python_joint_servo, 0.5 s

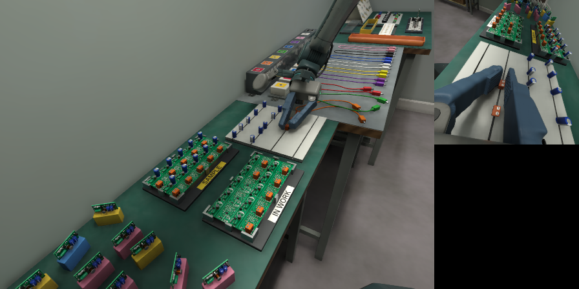R joints 25 80 72 47 76 24, 566 -54 29, -12 84 -52, 99 15 1, 9. Torso joints 316. Base. Camera 285 518 424, 57 -57 -59, -75 -65 -9
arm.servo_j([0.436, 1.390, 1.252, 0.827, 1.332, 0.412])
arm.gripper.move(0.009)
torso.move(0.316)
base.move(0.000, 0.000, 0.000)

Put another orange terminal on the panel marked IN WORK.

arm.servo_j([0.427, 1.326, 1.315, 0.832, 1.329, 0.416])
arm.gripper.move(0.000)
